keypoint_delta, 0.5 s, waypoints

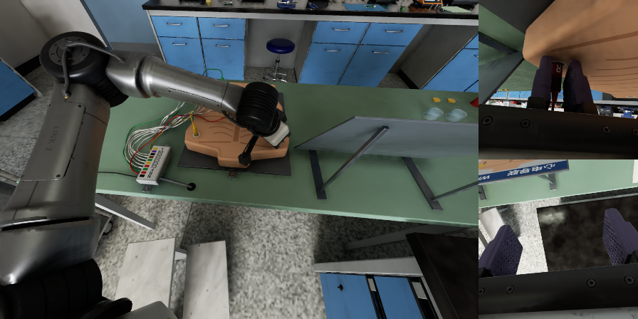R 565 29 65, 2 91 42, 100 0 -6, 94. L 104 353 318, 40 86 32, -63 0 78, 17. Camera 428, 0 83 56, 100 0 0

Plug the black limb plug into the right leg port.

R499500499 L491440500496500503501500496
